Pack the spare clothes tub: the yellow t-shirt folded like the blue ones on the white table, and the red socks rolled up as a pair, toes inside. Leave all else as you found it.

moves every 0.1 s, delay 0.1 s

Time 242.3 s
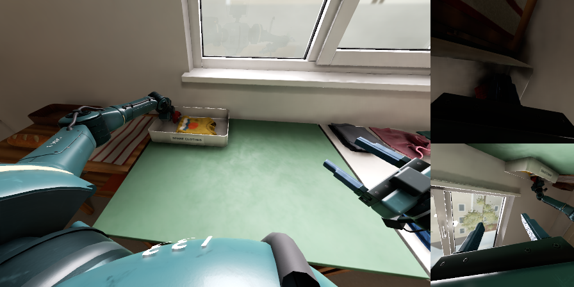C542 R570564309458500591417541461081e625559192 L434614433498574567498433574011e414560325 E522542

L500504496
L500504495
L500503495
L500503496
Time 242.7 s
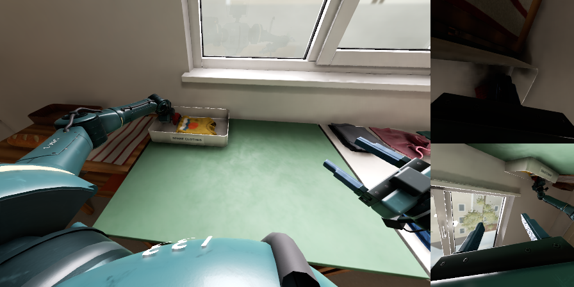C542 R570564309458500591417541461081e625559192 L434615431498574567498433574011e412560324 E522542

L500503495
L500502495
L500502495
L501502496
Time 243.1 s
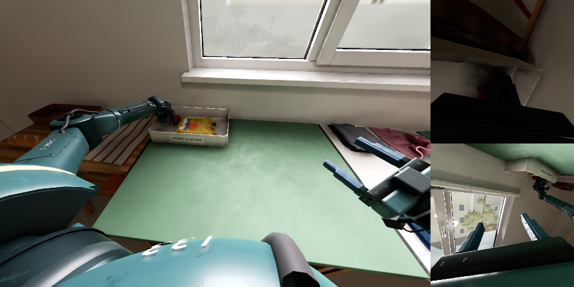C542 R570564309458500591417541461081e625559192 L434617428498574567498433574011e410560322 E522542

hold
hold
hold
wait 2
L500500499500500501500
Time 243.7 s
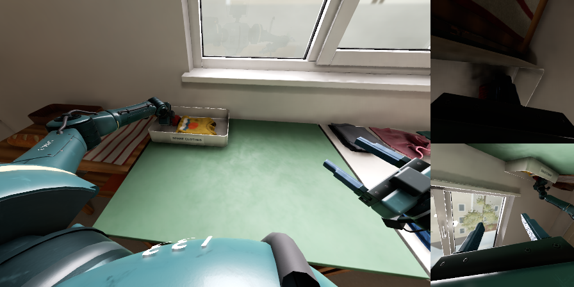C542 R570564309458500591417541461081e625559192 L434617428498574567498433574011e409560322 E522542

L500500498500500504500
L499500498500499507500e502495502
L500501497500499508500
L500501497500500508500
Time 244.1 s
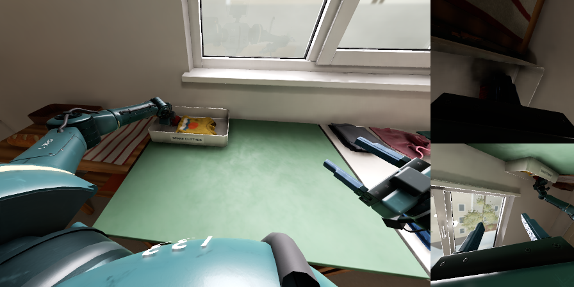C542 R570564309458500591417541461081e625558192 L434617427492574567503433574011e409559322 E522542

L500501497500500507500
L500500498500500505500
hold
hold
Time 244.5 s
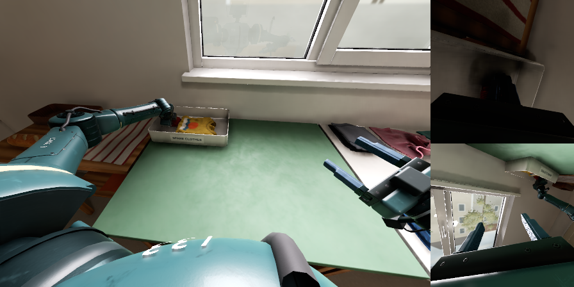C542 R570563309458500591417541461081e625558192 L434617426486573567509434574011e410559323 E522542

hold
L501499500500500500510
L501498500500500500512
hold
L500498500500500500506
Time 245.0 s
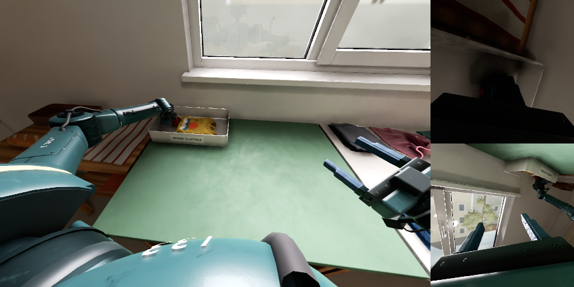C542 R570564309458500591417541461081e625558192 L434617426486573567509434574023e410559323 E522542

L500498500
L500498500500500500506
L500497500
L500498499500500500506
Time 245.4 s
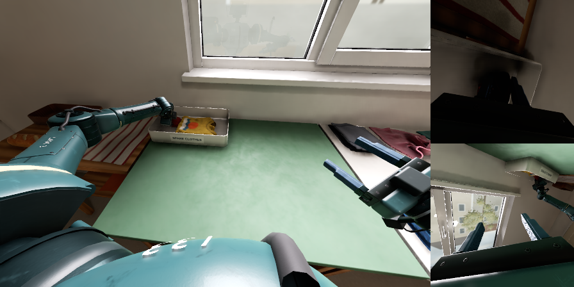C542 R570564309458500591417541461081e625558192 L434616426485573567509434574035e410558323 E522542

L500498500
L500498500500500500505
hold
L500498500500500501506
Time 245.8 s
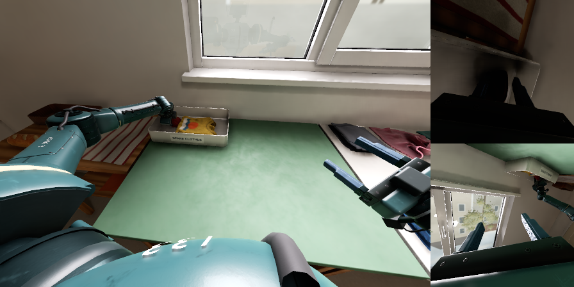C542 R570564309458500591417541461081e625558192 L434615426485573567509434574046e410558323 E522542

L500497500
hold
L500499500
hold
hold
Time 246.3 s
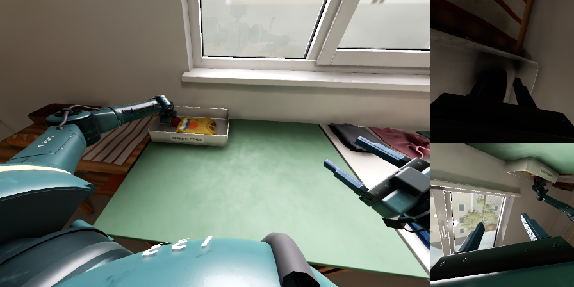C542 R570563309458500591417541461081e625558192 L434614426485573567510434574052e410558323 E522542

hold
L498500500500500500510
L497499500500500500519
L497499500
L497499499499499500514
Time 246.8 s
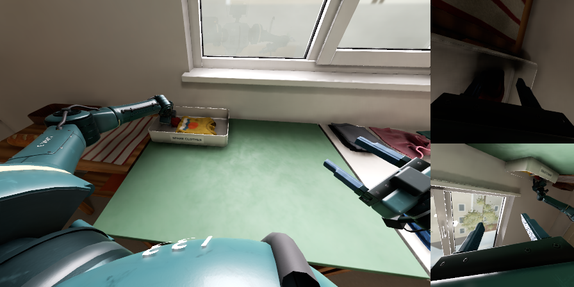C542 R570563309458500591417541461081e625558192 L434613426485573567510434574068e410558323 E522542

L496500499
L497501499499500500505
L497499499
L497499498500500500504
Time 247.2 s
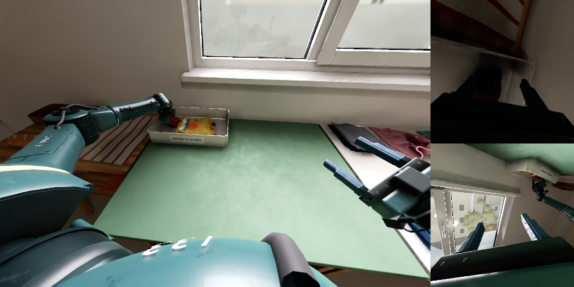C542 R570564309458500591417541461081e625558192 L433612426485573566509434575082e409557323 E522542

L498497498
L499497498
L500495498
L500494496
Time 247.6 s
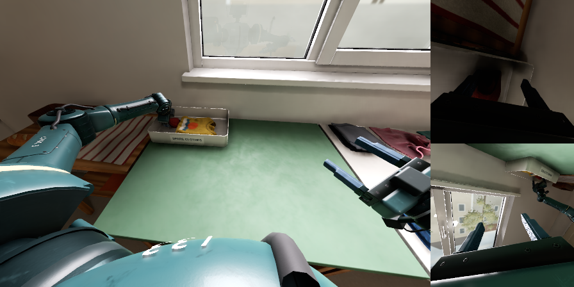C542 R570563309458500591417541461081e625558192 L432611424485573566509434575085e407556322 E522542

L500494494
L501493493500500500503
L501492492
L501491491
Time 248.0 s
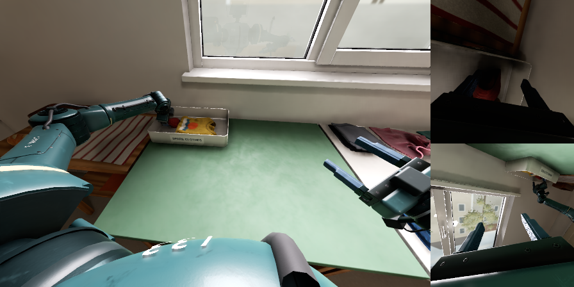C542 R570563309458500591417541461081e625558192 L433608422485573566509434575088e405555321 E522542

L501491491
L501490491
L500489491
L500487491
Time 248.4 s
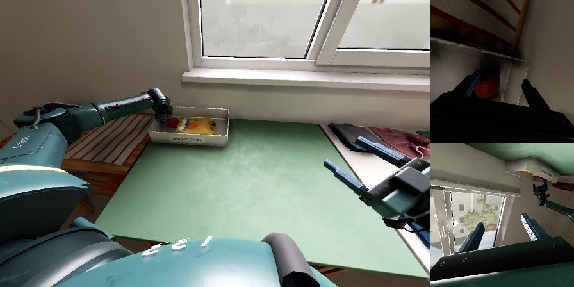C542 R570563309458500591417541461081e625558192 L433603417485573566509434575088e401553318 E522542

L501484492
L502482491
L501480491e494490497
L500479490
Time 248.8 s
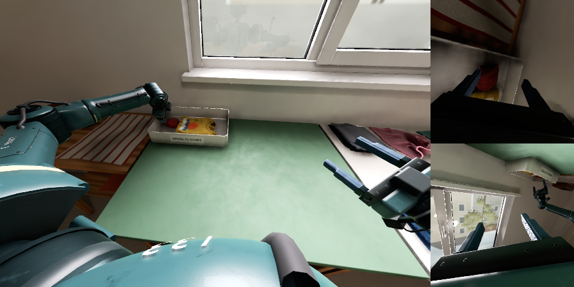C542 R570564309458500591417541461081e625558192 L433596414485573567509434575088e398552316 E522542

L500477490
L501478491
L501486495
L501495498
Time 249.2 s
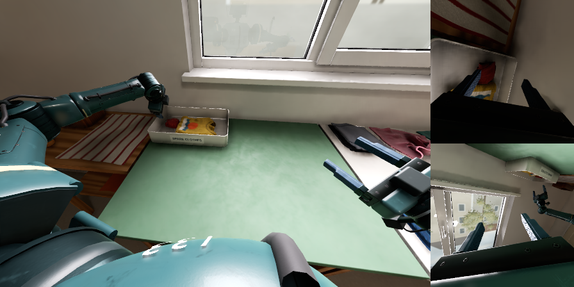C542 R570564309458500591417541461081e625559192 L433587410485573567509434574088e395548314 E522542

hold
hold
L501499497499503502503
L503497494498506504500
L505496492498508505500
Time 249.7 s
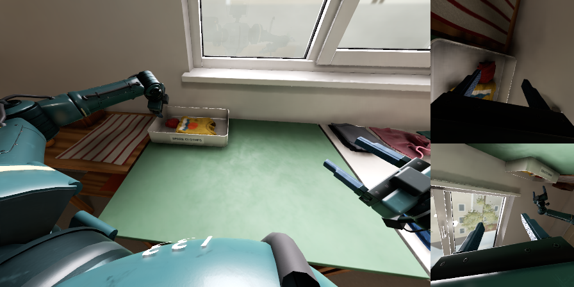C542 R570564309458500591417541461081e625558192 L434586409485573566511435575091e395548314 E522542

L505495491498509505500
L505495490498510506500
L506494489498511506503
L507494488497513507500
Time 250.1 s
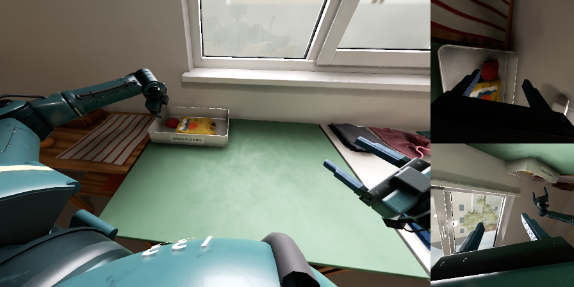C542 R570564309458500591417541461081e625558192 L436584405488574566526438574091e393547312 E522542

L507493487497513508500
L508493486497514508500
L508493486497514508504
L508493485497515509500
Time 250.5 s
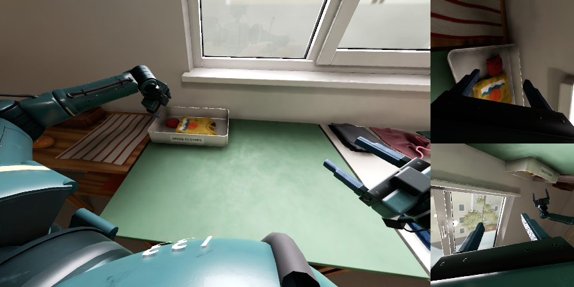C542 R570564309458500591417541461081e625558192 L440581399493576565550447568098e390545309 E522542

L509493485497515509500
L509492485497515509500
L508492484496516509503
L508492484496516509500
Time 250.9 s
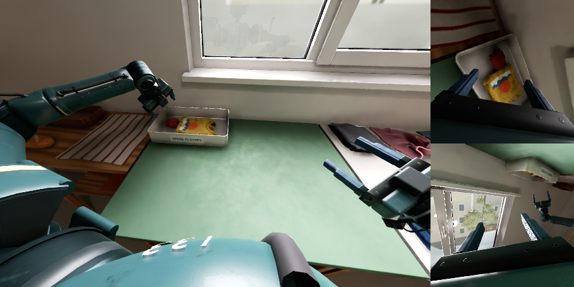C542 R570564309458500591417541461081e625558192 L443578392497578562571458556101e389544308 E522542

L509492484497516509500e498493496
L509492484497516509500
L509492485497515509504
L509493485497515509500
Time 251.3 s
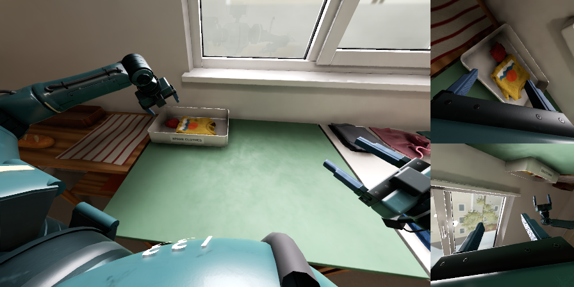C542 R570564309458500591417541461081e625559192 L447575385500581559588472538105e388542307 E522542

L508493486497514509500
L507493486497514508500
L507493487497513507503
L507494488497512507500
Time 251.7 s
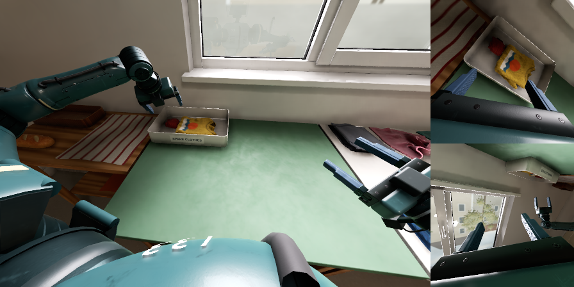C542 R570564309458500591417541461081e625559192 L450572380502583556596483522105e388541307 E522542

L507494489497511507500
L506495489497511506500
L506495490498510506500
L505496492499508505500
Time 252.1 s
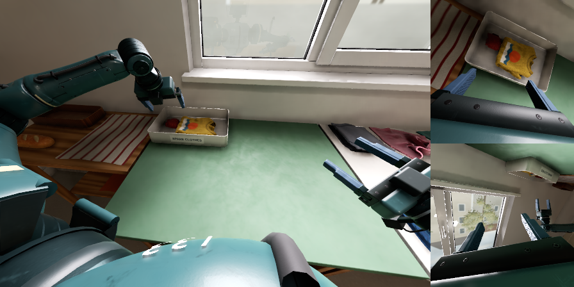C542 R570564309458500591417541461081e625559192 L453569374503586552600494505108e389540308 E522542

L504496493499507504500
L502498495499504502500
hold
hold
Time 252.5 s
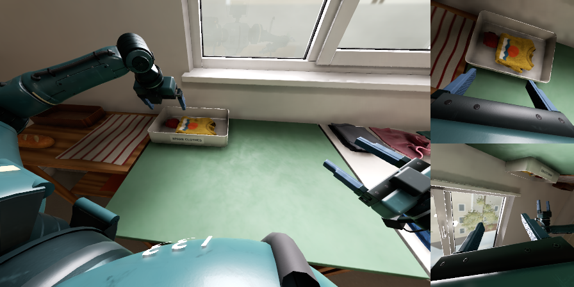C542 R570564309458500591417541461081e625559192 L454568371503586550600500495108e389540308 E522542

hold
hold
hold
hold
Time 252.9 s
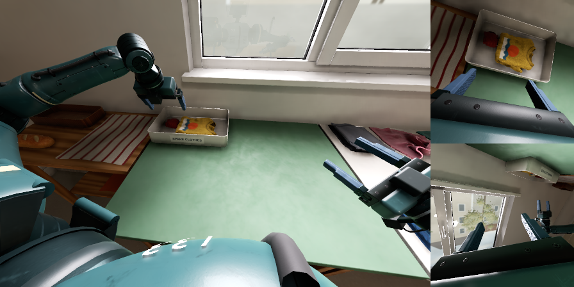C542 R570564309458500591417541461081e625559192 L454568371503586550600500495108e389540308 E522542

hold
hold
hold
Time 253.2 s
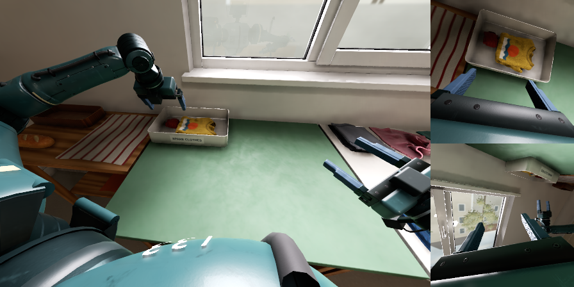C542 R570564309458500591417541461081e625559192 L454568371503586550600500495108e389540308 E522542

hold
hold
hold
hold
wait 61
done
